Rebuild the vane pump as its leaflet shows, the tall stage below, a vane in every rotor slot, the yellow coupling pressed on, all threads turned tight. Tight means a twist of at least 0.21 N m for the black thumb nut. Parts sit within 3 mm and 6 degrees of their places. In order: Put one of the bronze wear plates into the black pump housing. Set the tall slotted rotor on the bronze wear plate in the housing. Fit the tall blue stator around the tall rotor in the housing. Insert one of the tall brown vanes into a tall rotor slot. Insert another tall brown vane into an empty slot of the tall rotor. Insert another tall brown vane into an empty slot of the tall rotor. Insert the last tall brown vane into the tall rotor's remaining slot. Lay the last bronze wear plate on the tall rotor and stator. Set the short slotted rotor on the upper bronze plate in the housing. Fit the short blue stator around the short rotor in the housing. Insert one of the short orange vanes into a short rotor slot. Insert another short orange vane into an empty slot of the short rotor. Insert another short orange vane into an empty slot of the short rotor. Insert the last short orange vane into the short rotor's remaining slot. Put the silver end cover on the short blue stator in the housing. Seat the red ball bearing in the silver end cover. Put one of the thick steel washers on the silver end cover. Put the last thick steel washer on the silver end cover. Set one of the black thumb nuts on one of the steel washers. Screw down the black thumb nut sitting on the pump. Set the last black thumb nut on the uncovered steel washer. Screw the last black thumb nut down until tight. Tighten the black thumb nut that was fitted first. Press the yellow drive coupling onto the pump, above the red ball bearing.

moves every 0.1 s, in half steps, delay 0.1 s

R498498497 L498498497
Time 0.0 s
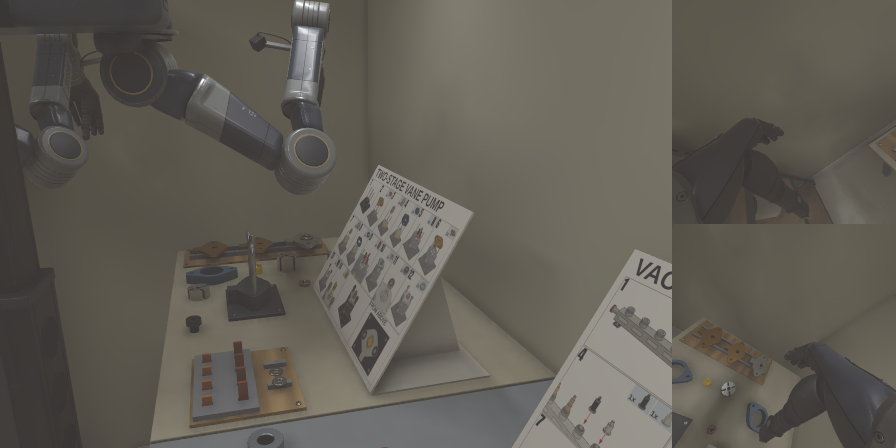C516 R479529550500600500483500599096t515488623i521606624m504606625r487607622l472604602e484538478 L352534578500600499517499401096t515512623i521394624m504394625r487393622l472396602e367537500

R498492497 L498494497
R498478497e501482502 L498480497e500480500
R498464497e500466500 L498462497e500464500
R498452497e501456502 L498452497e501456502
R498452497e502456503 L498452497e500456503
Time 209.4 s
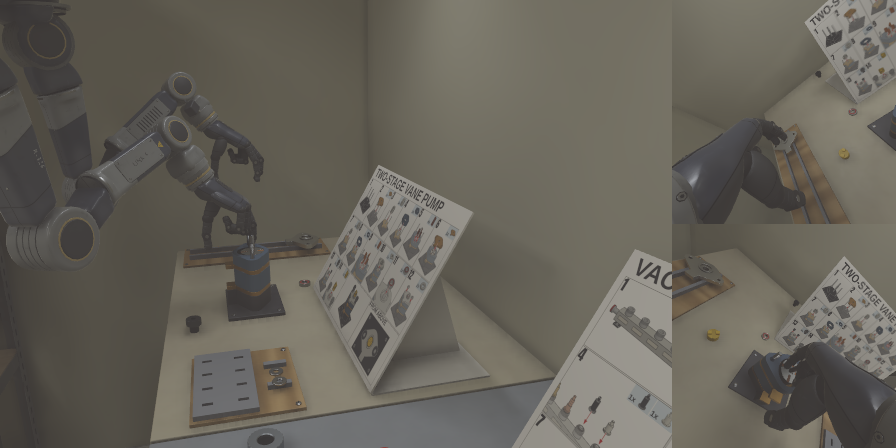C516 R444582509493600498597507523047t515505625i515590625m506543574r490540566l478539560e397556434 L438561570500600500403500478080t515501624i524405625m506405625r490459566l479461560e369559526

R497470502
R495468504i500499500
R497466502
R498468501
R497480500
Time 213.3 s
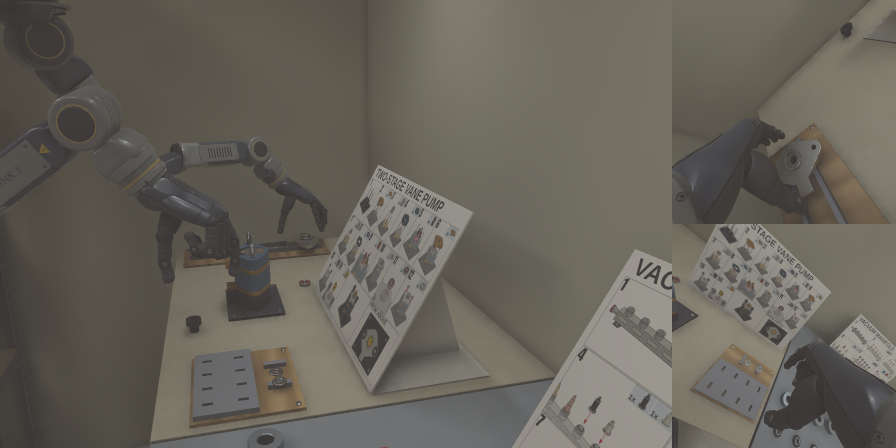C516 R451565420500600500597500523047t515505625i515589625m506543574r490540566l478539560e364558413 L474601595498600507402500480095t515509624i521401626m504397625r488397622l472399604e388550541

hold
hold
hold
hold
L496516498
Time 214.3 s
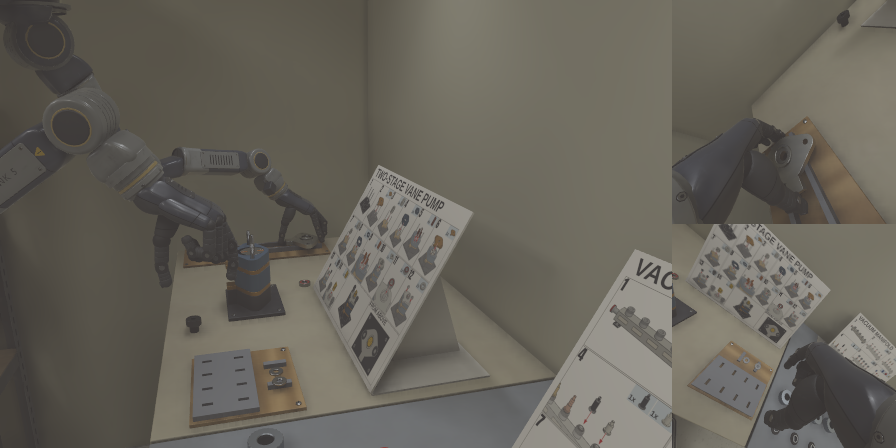C516 R451565419500600500597500523047t515505625i515589625m506543574r490540566l478539560e364558413 L474609596498600507402500480095t515509624i521400626m504397625r488397622l472399604e388550541

hold
Lt500493501i500496499m500504500r500504500l500501501
Lt500487501m500512500r500512500l500507504
L497498500t500493500i500497499m500506500r500506500l500505503
Lt500490501i500506501m500501500l500502501
Lt501472501i500517504m500505501
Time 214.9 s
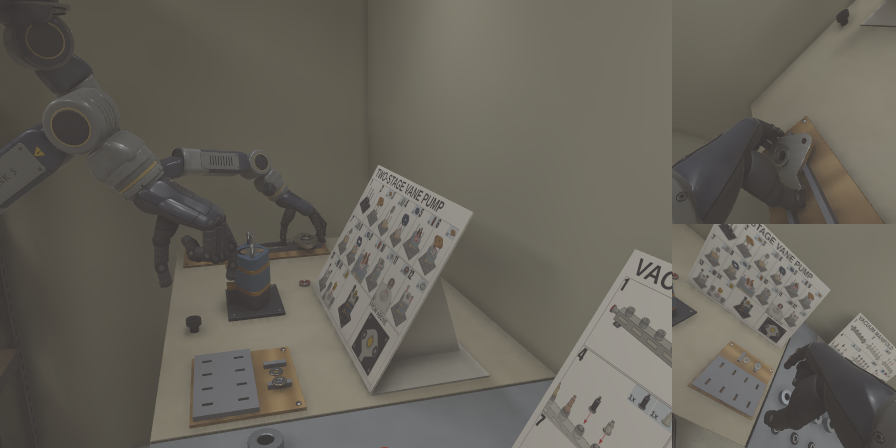C516 R451565419500600500597500523047t515505625i515589625m506543574r490540566l478539560e364558413 L474609595498600507402500480087t515502624i521396625m504403625r488406622l472404606e388550541

Lt502454496i499525503m500511500
Lt502453494i499525503m500514500
Lt502454493i499528502m500517499r500501500l500501501
Li499527502r500502500
hold
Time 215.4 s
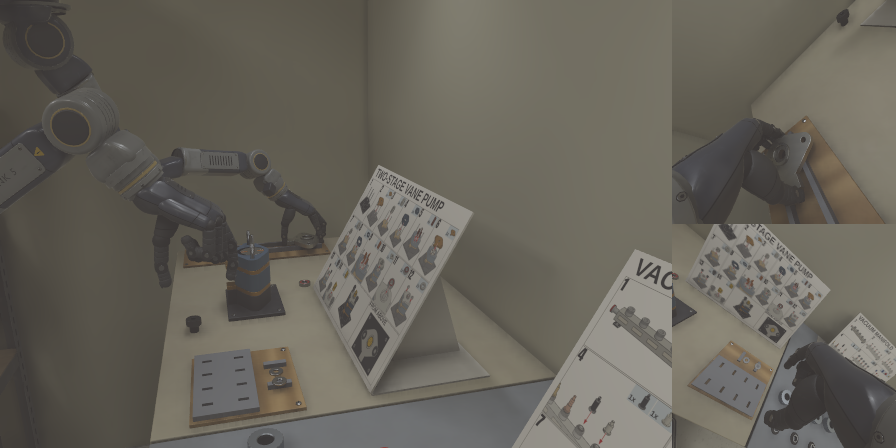C516 R451565419500600500597500523047t515505625i515589625m506543574r490540566l478539560e364558413 L474609595498600507402500480081t515498625i521401626m504402625r488404622l472404607e388550541

Lt503454492
L499494498
L499476498
L499450498
L496422488500500497500
L490408467
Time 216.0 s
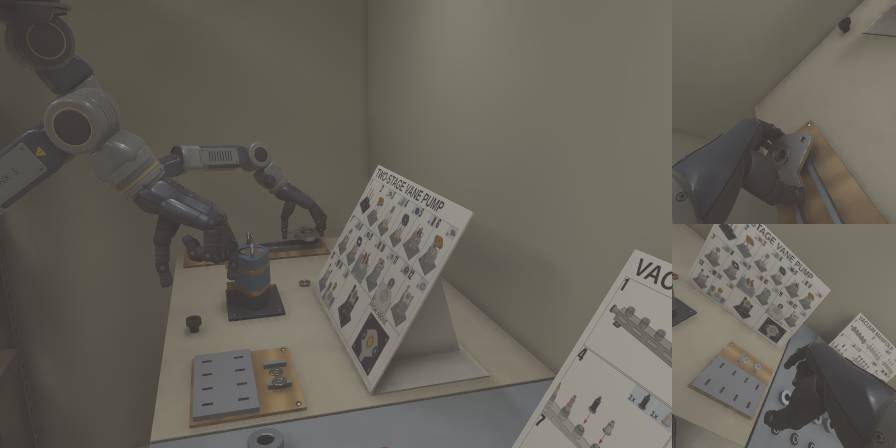C516 R451565419499600500597501523047t515505625i515589625m506543574r490540566l478539560e364558413 L474602595498600507402500480080t516497625i521401626m504402625r488406622l472404607e388550541

L484424437
L478448411
L474464397
L474470394
L474474394
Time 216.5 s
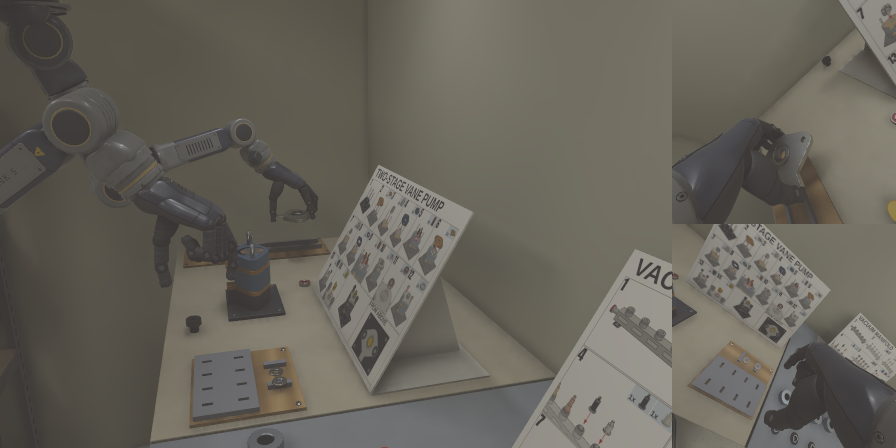C516 R451565419500600500597500523047t515505625i515589625m506543574r490540566l478539560e364558413 L468586575499600508402501479080t516497625i521401626m504402625r488406622l472404607e380556532

L473474395
L473474395t501455493
L473474395498502501500
L474474397
L474474397
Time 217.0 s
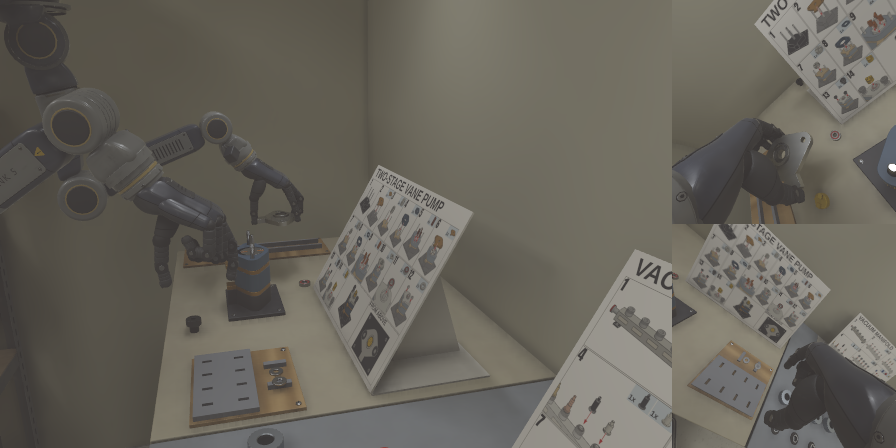C516 R451565419500600500597500523047t515505625i515589625m506543574r490540566l478539560e364558413 L461580546499600507402501480080t515497625i521401626m504402625r488406622l472404607e368559522

L474474397
L472474398
L472474398500500503500
L474476399
L478494419
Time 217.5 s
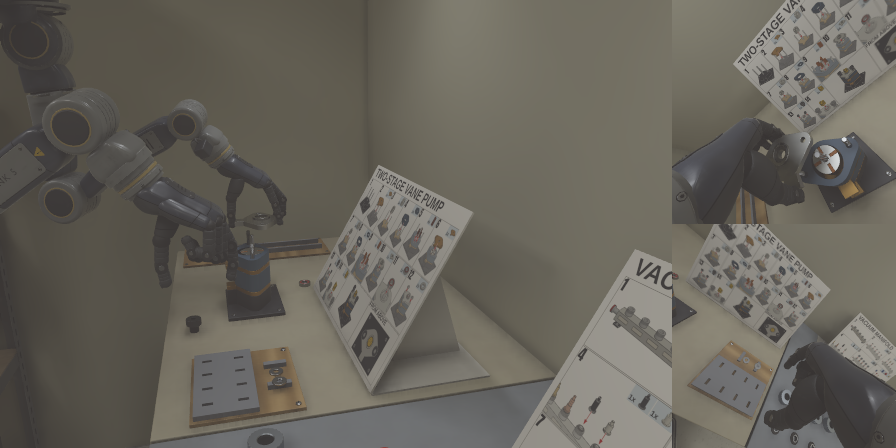C516 R451565419500600500597500523047t515505625i515589625m506543574r490540566l478539560e364558413 L454573517498600508402500480080t515497625i521401626m504402625r488406622l472404607e362560519

L485510444
L491510472
hold
hold
R497498500
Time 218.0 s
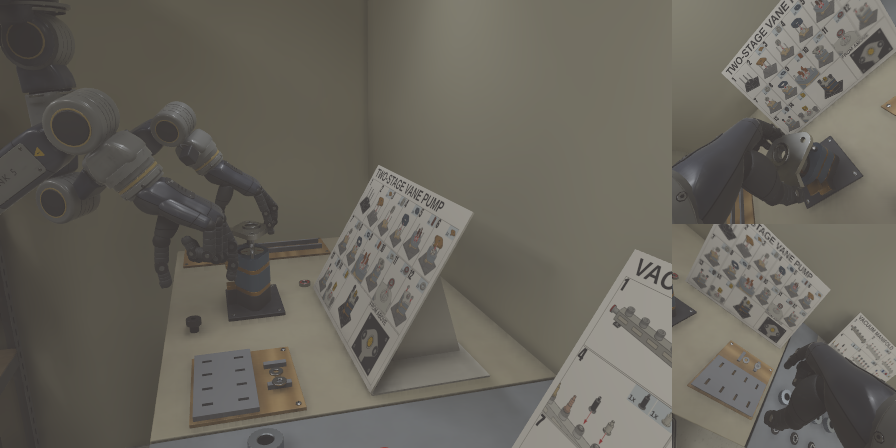C516 R451565419500600500597500523047t515505625i515589625m506543574r490540566l478539560e364558413 L452575507498600507402499480080t515497625i521401626m504402625r488406622l472404607e361560519

hold
hold
L497498500
L497502502
L495504504i498526502m502517500
L497506502
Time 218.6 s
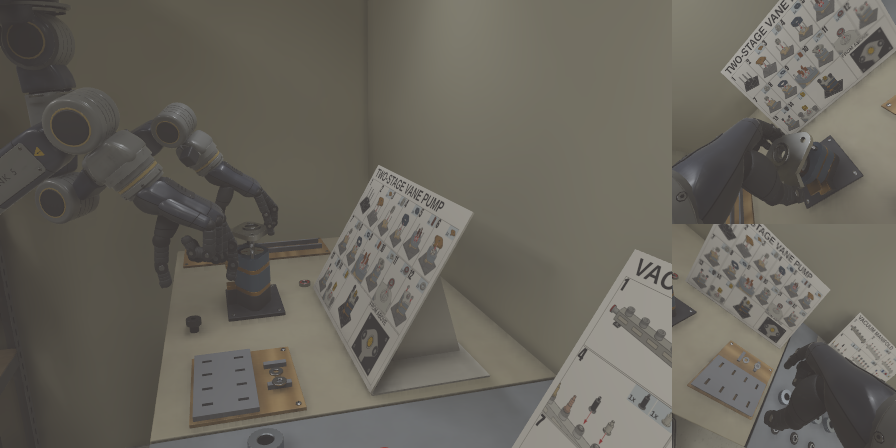C516 R451565419500600500597500523047t515505625i515589625m506543574r490540566l478539560e364558413 L452576507498600507402499480080t515497625i521401626m504402625r488406622l472404607e361560519

L498508501
L497508500
L497506500
L497508500
L498510501
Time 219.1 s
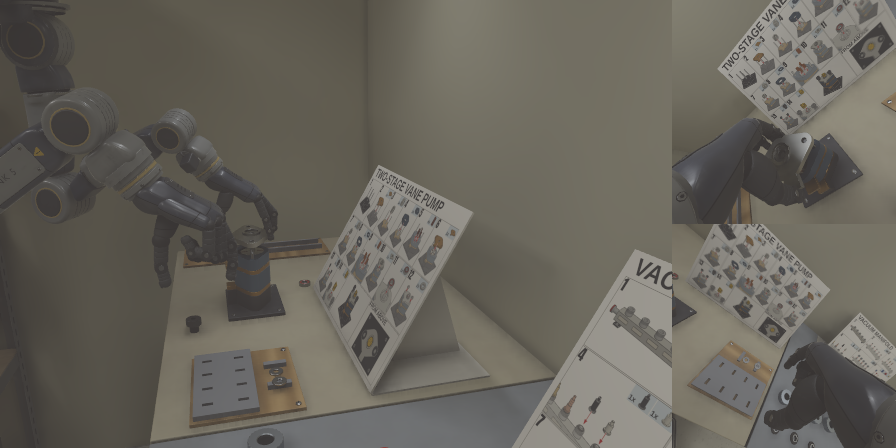C516 R451565419500600500597500523047t515505625i515589625m506543574r490540566l478539560e364558413 L451578507498600508402499480080t515497625i521401626m505402626r488406622l472404607e359560519

L498508501
L499506498
L499508498
L498508501
L498506501
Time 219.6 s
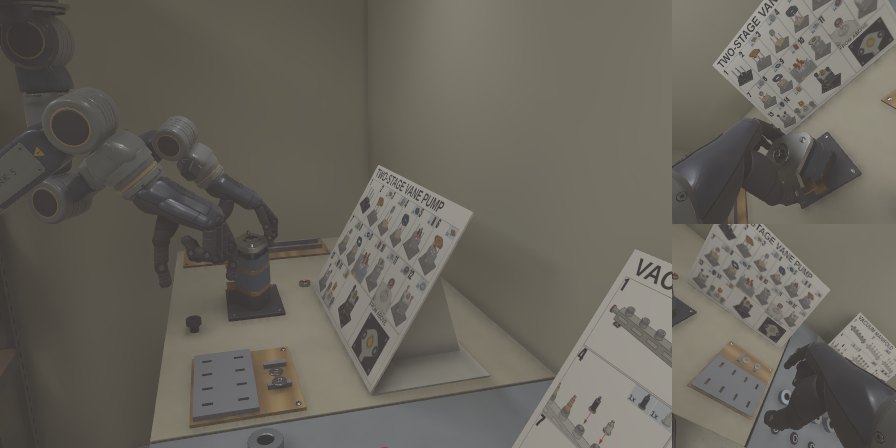C516 R451565419500600500597500523047t515505625i515589625m506543574r490540566l478539560e364558413 L451582507498600507402499480080t515497625i521401626m505402626r488406622l472404607e357560519

L498508501
L499508498
L498508501
hold
L498500501t502465497i499520502m501513500
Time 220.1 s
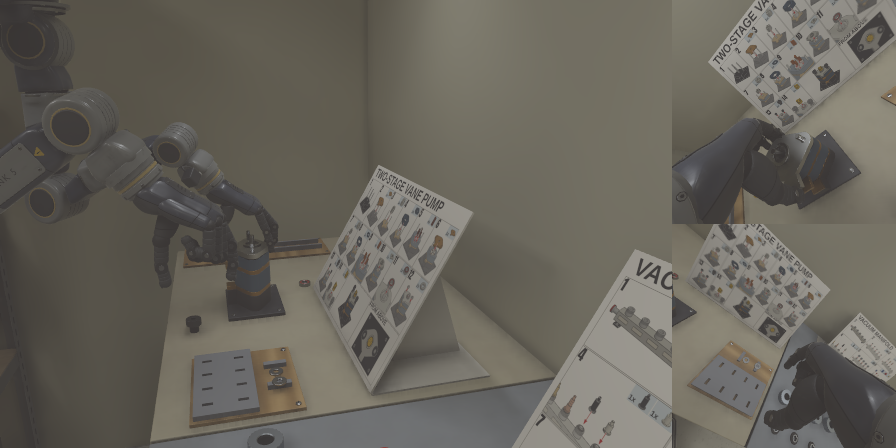C516 R451565419500600500597500523047t515505625i515589625m506543574r490540566l478539560e364558413 L451585507498600507402499480080t515497625i521401626m505402626r488406622l472404607e356560519

Lt500488500i499507501m500504500
Lt500501500i500499500m500499500r500499500l500499500
Lt500502500i500498500m500498500r500497500l500498499
Lt500502500i500497499m500497500r500496500l500497499
L497500500498500501500m500497500
L497500500t500501501m500499500
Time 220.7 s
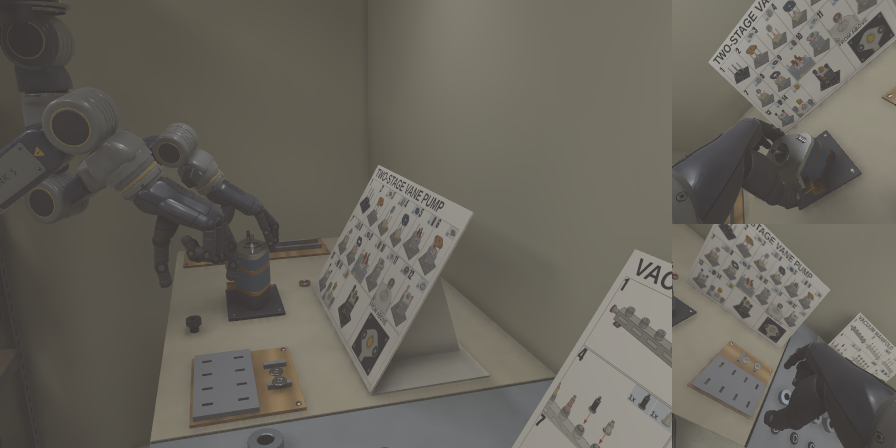C516 R451565419500600500597500523047t515505625i515589625m506543574r490540566l478539560e364558413 L452584507498600508402500480087t515501625i521398625m504400626r488403622l472404606e356560519

hold
hold
hold
Lt500498500i500498499
hold
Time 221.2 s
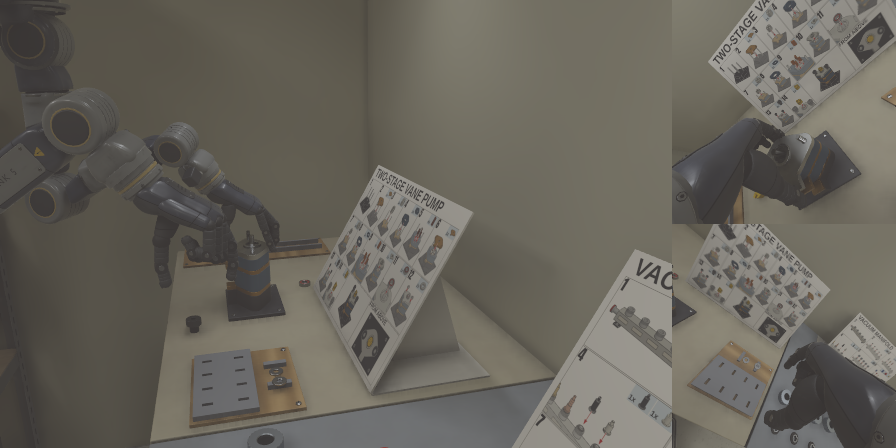C516 R451565419500600500597500523047t515505625i515589625m506543574r490540566l478539560e364558413 L452584507498600507402499480089t515503626i521399626m504398626r488402622l472401605e356560519

Li500497499
L497496500t499499499
L497472500
L497444500i499498499
L497432500t500504500i500499500r500496500l500498499
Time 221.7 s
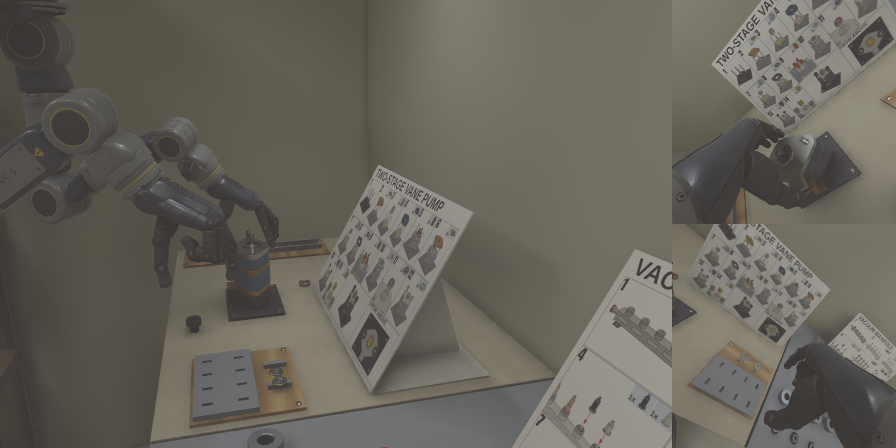C516 R451565419500600500597500523047t515505625i515589625m506543574r490540566l478539560e364558413 L451578507498600507402499480087t514501625i521398625m504398626r488402622l472401605e359560519

L500436500t500506500i500501500r500495500l500494497
L500462500t501506500i501500500l500496498
Lm500499500l500499499
Li500499500
Lt500501500
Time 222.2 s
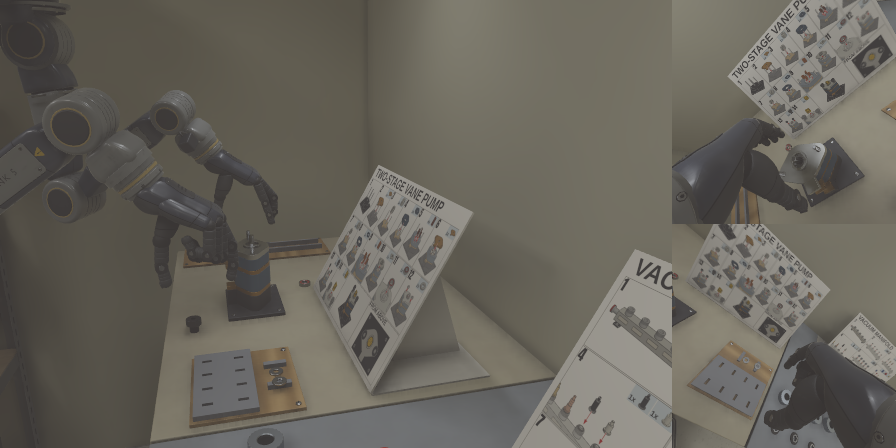C516 R451565419500600500597500523047t515505625i515589625m506543574r490540566l478539560e364558413 L452570507498600507402499480094t515508624i521398626m504398626r488397622l472398603e364560520

hold
Ll500500501
hold
L497500502
hold
L498498501
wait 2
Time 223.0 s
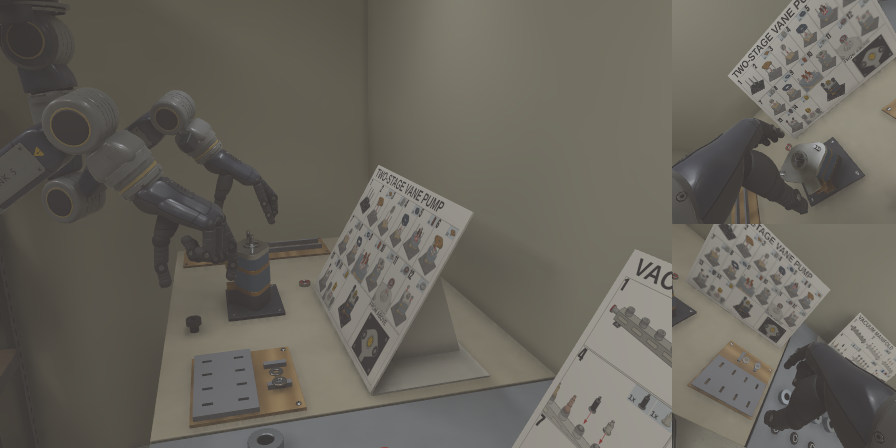C516 R451565419500600500597500523047t515505625i515589625m506543574r490540566l478539560e364558413 L452570507498600507402499480095t515508624i521398625m504398626r488397622l472398604e364560520

Lm500501500
Lt500501500i499499500m500517498r500507501l500502501
Lt500503499i496498499m500543484r500537494l501517505
Lt500503499i495497498m501553461r501557472l506549498
Lt500503499i496496498m502537455r502550448l508560471
Lm502515467r501525456l505540454
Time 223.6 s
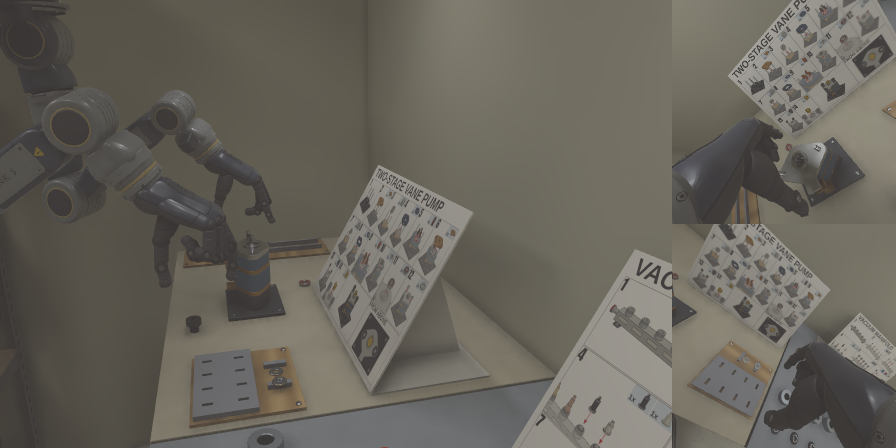C516 R451565419500600500597500523047t515505625i515589625m506543574r490540566l478539560e364558413 L452570507497600507402499480072t515511623i516398625m505449598r489447605l476435607e364560520

Lr501504476l502513463
Lm500501495r501500492l500500482
Lr500499496l501500497
Lr500500498l500500498
Lr500500498l500500498
Ll500500498
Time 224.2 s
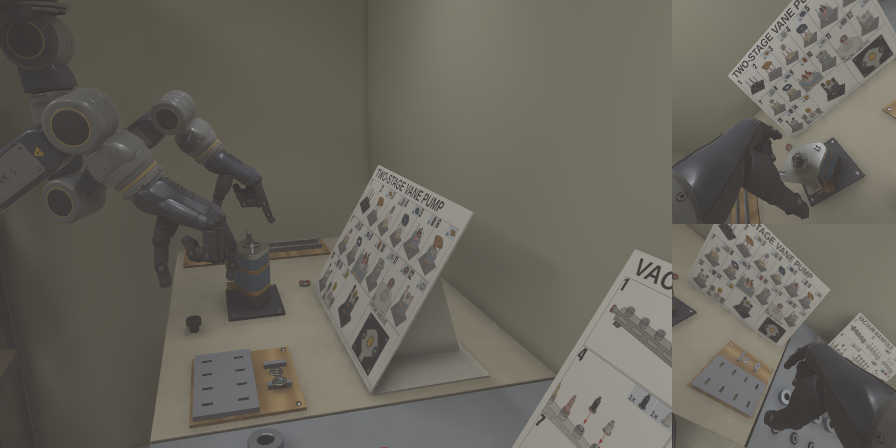C516 R451565419500600500597500523047t515505625i515589625m506543574r490540566l478539560e364558413 L452570507497600507402499480070t515512623i515398625m506456574r490460567l479461561e364560520

Lr500500499
Ll500499499
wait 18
L506486508500490500500t500493502i500503501
L515476516499478498500t500484502i500511501
L525490523499466498500t500485500i500511500
L533510530499454498500t500489497i500509497
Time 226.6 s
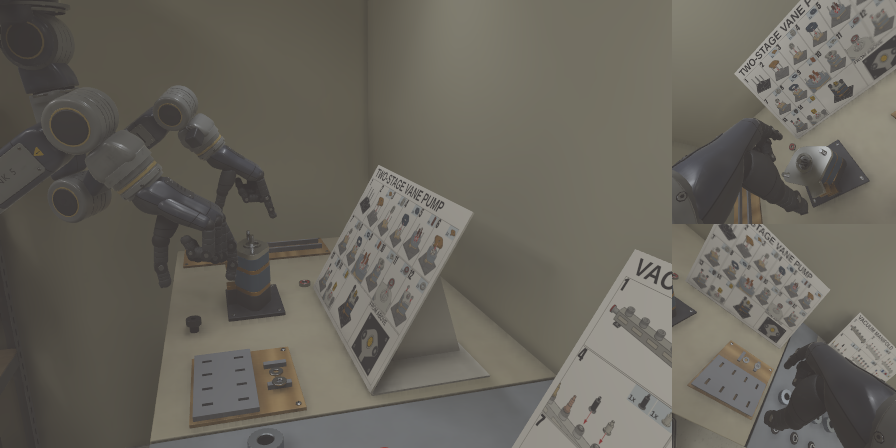C516 R451565419500600500597500523047t515505625i515589625m506543574r490540566l478539560e364558413 L453567509497600506404499472061t515505625i515402626m506456574r490460566l478461560e368559520

L538520536498446497500t500493492i500509489
L540524540499442496500t500489485i500512483
L542526541499440496500t501490485i501510485
L543528540498440497500t501489489i501509492
L544532542498440497500t500494498i501504499m500500499r500500499l501500499
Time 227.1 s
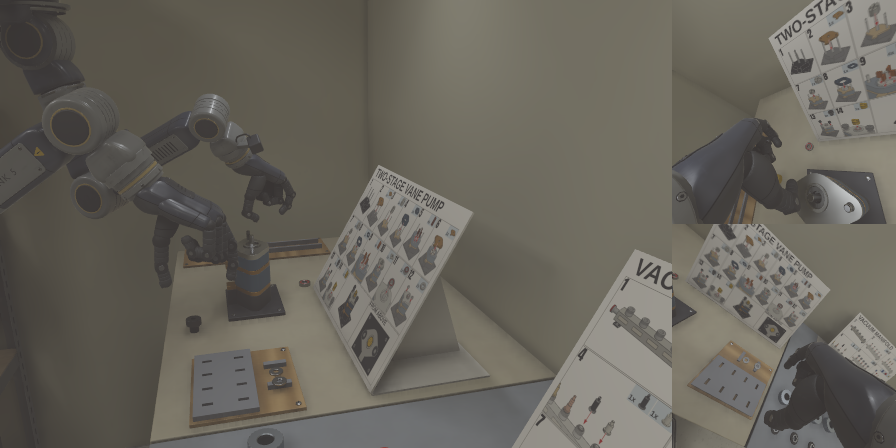C516 R451565419500600500597500523047t515505625i515589625m506543574r490540566l478539560e364558413 L465573519498600503431501428031t516486611i516422609m506456574r490460566l478461560e380557519

L543538540498440497500t500500499i500503500m501500500r500500501l501500500
L539554538498442497500t500499499i500503499m501500500r500500501
L535570536499448496500t501489496i502511496m500500498r500500498l500500499
L524582525500464497500t500498499i500500501m499500500r500500499l500501500
L511590512499482498500t500497500i500502500m499500500l500500499
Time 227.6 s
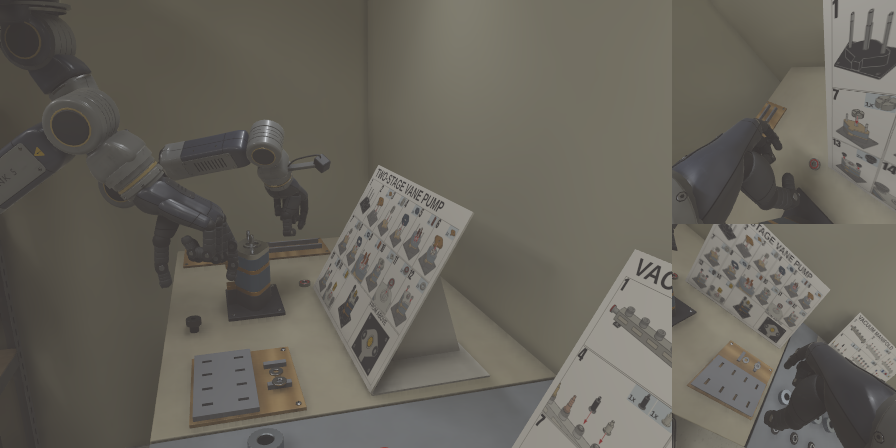C516 R451565419500600500597500523047t515505625i515589625m506543574r490540566l478539560e364558413 L477587530500600500479500402019t516478606i517431606m507456574r490460566l479461559e395551517

L501596504t500504502i499494502m500500501r500500501l500500501
L498590501t500502501m500500501r500500501
L497554500502500499500
L497514500
hold
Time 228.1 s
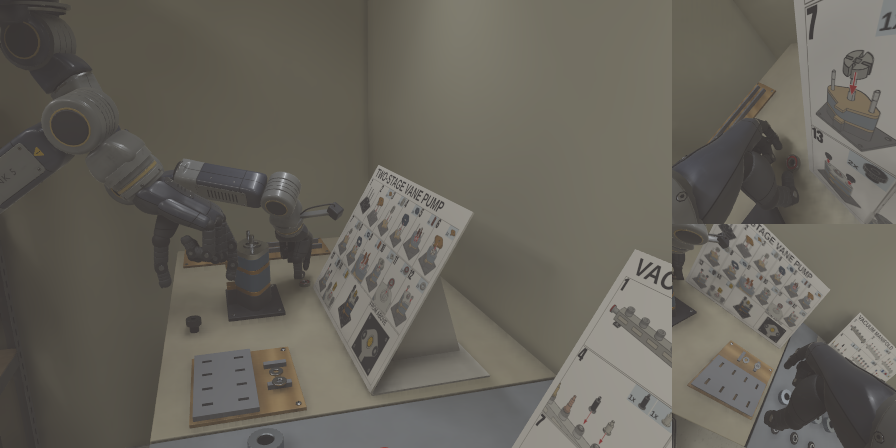C516 R451565419500600500597500523047t515505625i515589625m506543574r490540566l478539560e364558413 L478610531500600500488500401020t516478607i517428608m506456574r490460566l478461560e397550516

hold
hold
L498514504
L498528504
L498526501
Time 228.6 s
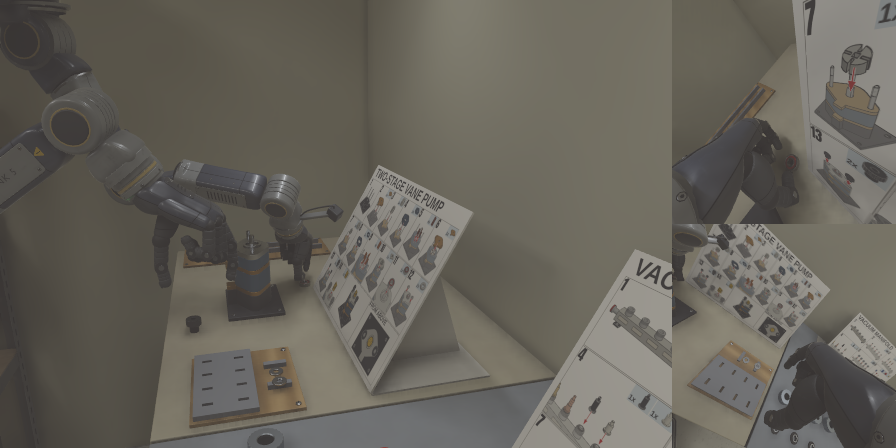C516 R451565419500600500597500523047t515505625i515589625m506543574r490540566l478539560e364558413 L478611531500600501487501401021t516478607i517428608m506456574r490460566l478461560e397550516

L498518501
L497510500
L497502500
hold
Lt501496500i501504500
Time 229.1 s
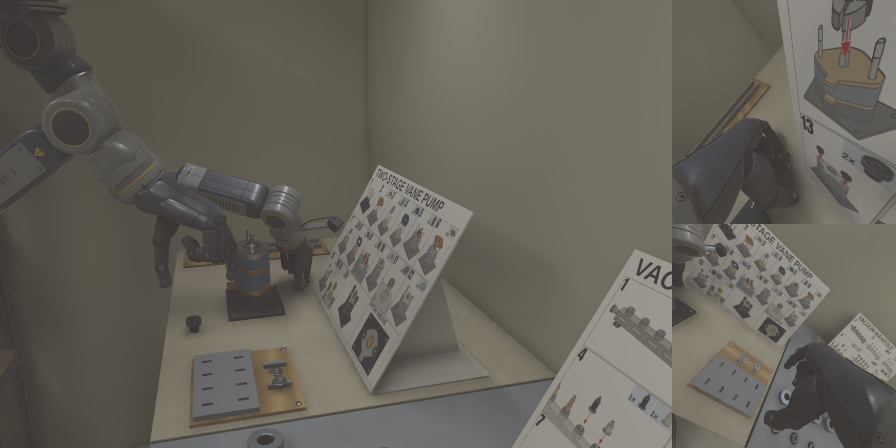C516 R451565419500600500597500523047t515505625i515589625m506543574r490540566l478539560e364558413 L478616532500600501487501401021t516478607i517428608m506456574r490460566l478461560e398549516

Lt501491500i501509500
Lt500497499i500503499m500500499r500500499l501500499
Lt500500499i500502500m501500500r500500501l501500500
Lt500504500i500501500r500500501
Lt500501500i501504499m500500499r500500499l500500499
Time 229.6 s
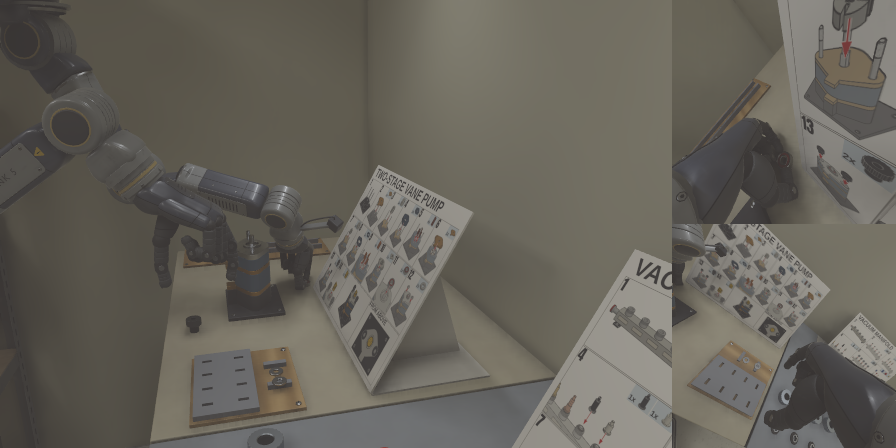C516 R451565419500600500597500523047t515505625i515589625m506543574r490540566l478539560e364558413 L478616532500600501487501401014t517474606i517433608m507456574r490460566l479461559e398550516

Lt500497499i501507498m500500497r500500497l500500497
Lt500496500i500504500m499500500r500499500l500500501
Lt500499500i499499501r500500501l500500501
Lt500498500i500501500m500500501r500500501
Lt501497499i501503499m500500498r500500498l500500498
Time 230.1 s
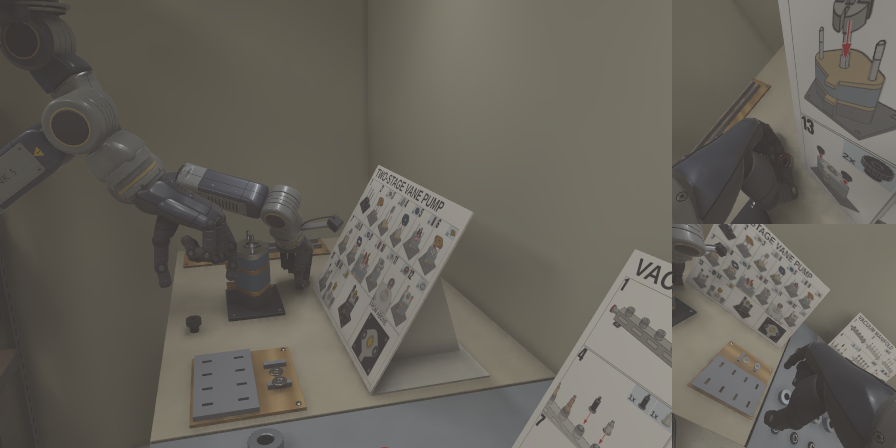C516 R451565419500600500597500523047t515505625i515589625m506543574r490540566l478539560e364558413 L478615532500600501487501401012t517474606i518436608m506457573r490460566l479461559e398550516

Li501504498m500500497r500500497
Lt500497499i501505498m500500497r500500497l501500497
Lm500500497r500500497
Lm500500497l500499498
L498496501r500499498l500499498
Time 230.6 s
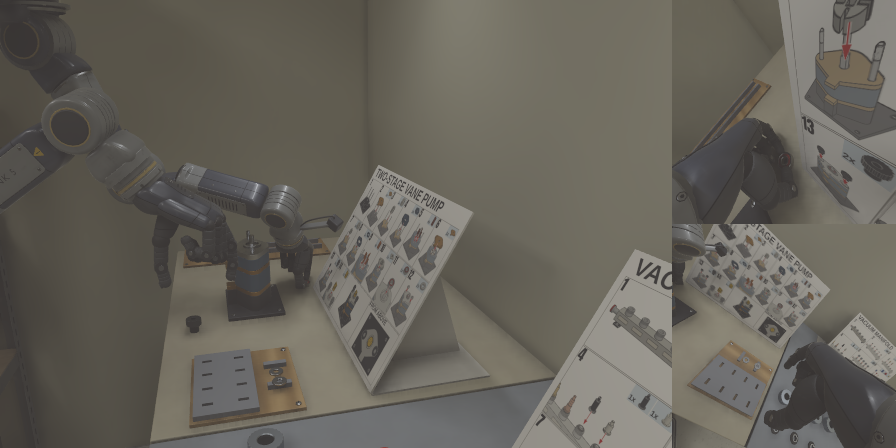C516 R451565419500600500597500523047t515505625i515589625m506543574r490540566l478539560e364558413 L478615532500600501487501401010t518472606i518436608m506456569r490460562l479461556e398550516

L498478501
L498452501
L497422500t500496498i501506498m500499498r500499498l500500499
L492402496500502500500
L475402481498512501500t500495498i501507497m500500497r500499498l500499498
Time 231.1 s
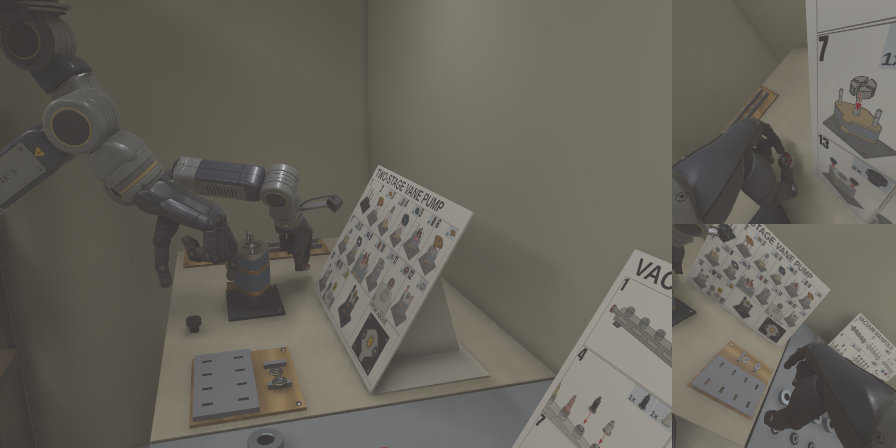C516 R451565419500600500597500523047t515505625i515589625m506543574r490540566l478539560e364558413 L478599531501600500487500401011t517472607i518436608m506456566r490458559l478460554e396551517

L459412463498524501500e463518508
L447426450500534500500t500495497m500499498r499499498l500499498
L439440443500538500500
L433448435501540502500
L431454437501542502500
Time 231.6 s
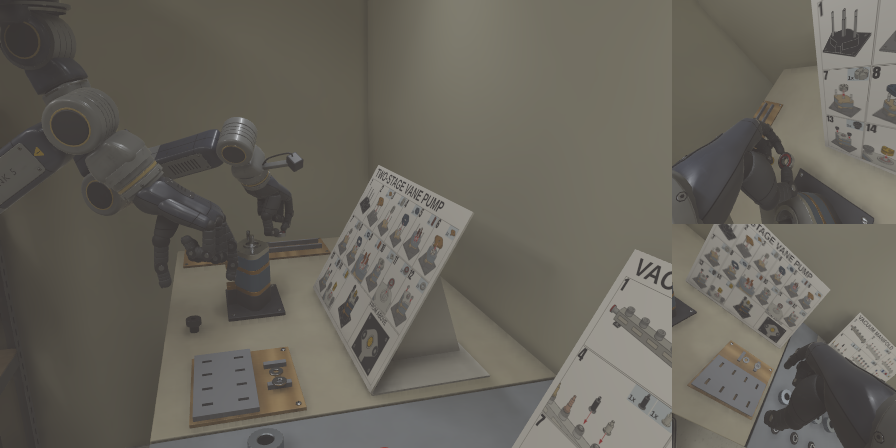C516 R451565419500600500597500523047t515505625i515589625m506543574r490540566l478539560e364558413 L466581519501600500461500408011t517472607i518436608m506455564r490457557l478458552e385555518

L442476447500536500500
L458498462500526500500
L479504479
L492500493498504501500
hold
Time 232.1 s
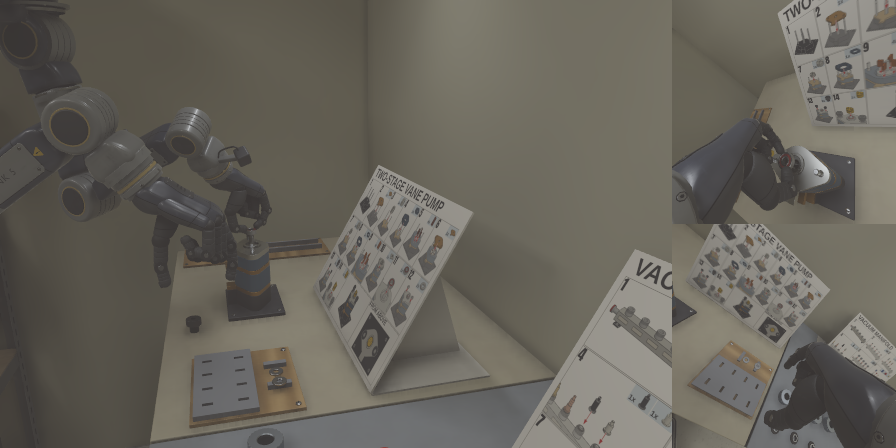C516 R451565419500600500597500523047t515505625i515589625m506543574r490540566l478539560e364558413 L454577508500600500440500420011t517472607i518436608m506455564r490457557l478458552e373559518

hold
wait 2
L498500501
L501504504
L500508507
L498508504
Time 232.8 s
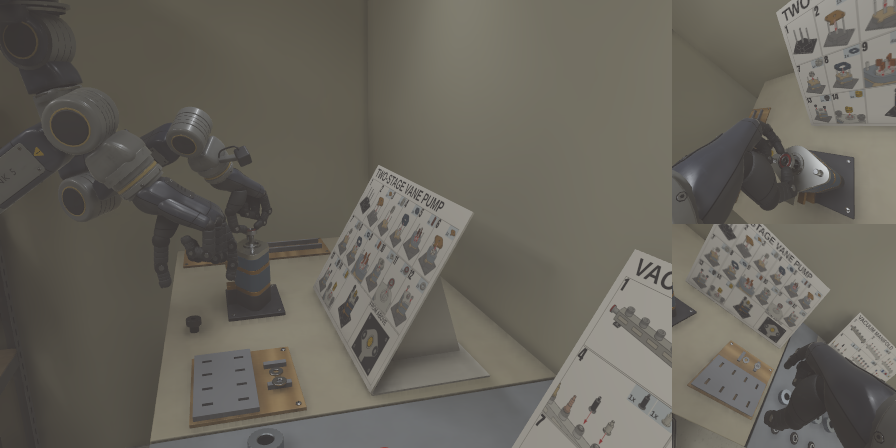C516 R451565419500600500597500523047t515505625i515589625m506543574r490540566l478539560e364558413 L455578509500600499440499420011t517472607i518436608m506455564r490457557l478458552e373559518

L498508501
L497510500
L498514501
L500516503
L498510501
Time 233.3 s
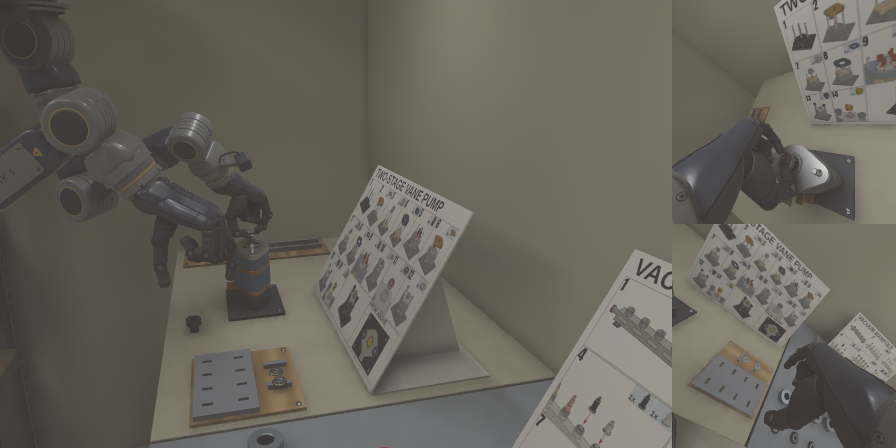C516 R451565419500600500597500523047t515505625i515589625m506543574r490540566l478539560e364558413 L455581509500600499440499420011t517472607i518436608m506455564r490457557l478458552e372559518

L498508501
L498508501
L498508501
L498506501
L498504501
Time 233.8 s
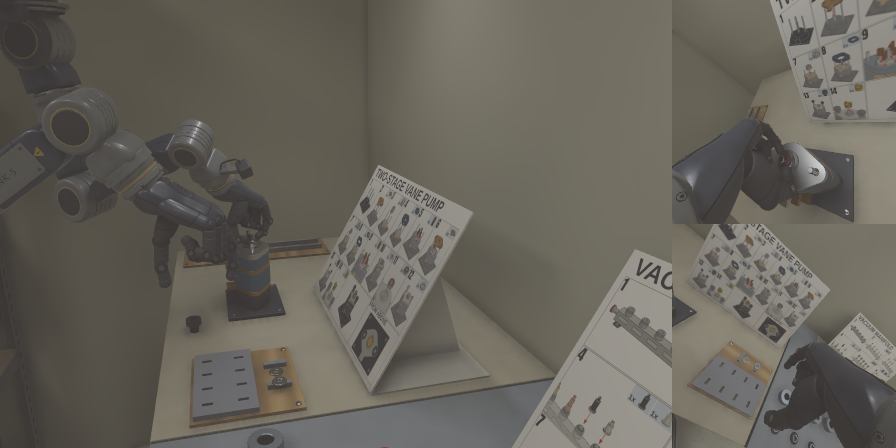C516 R451565419500600500597500523047t515505625i515589625m506543574r490540566l478539560e364558413 L455583509500600500440500420011t517472607i518436608m506455564r490457557l478458552e371559518

Lt500498499i501504498
Lt499500500i500501500
Lt500502500i500498500
Lt500503500i500497500
Lt500504500i499495500
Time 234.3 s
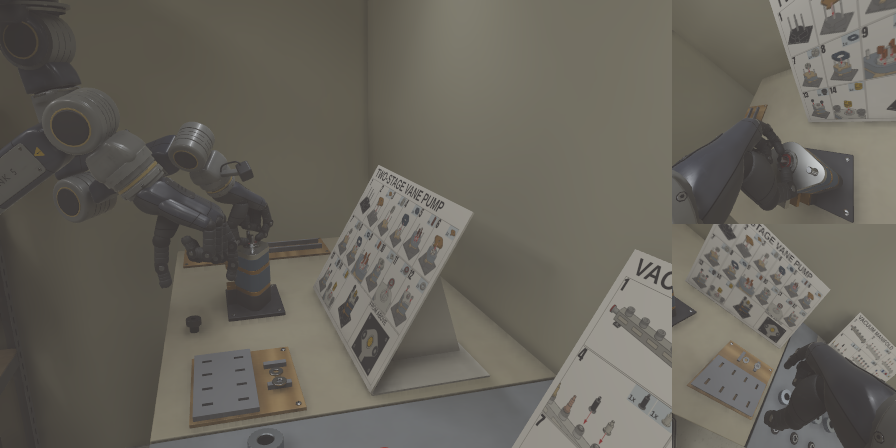C516 R451565419500600500597500523047t515505625i515589625m506543574r490540566l478539560e364558413 L455584509500600500440500420011t517472607i518436608m506455564r490457557l478458552e370559518

Lt500504500i499494500m500501504r500502503l500501503
Lm500500506r501503504
Lm500500506r500502506l501503504
Lm500500505r500500505l501502503
Lm500501504l501501503
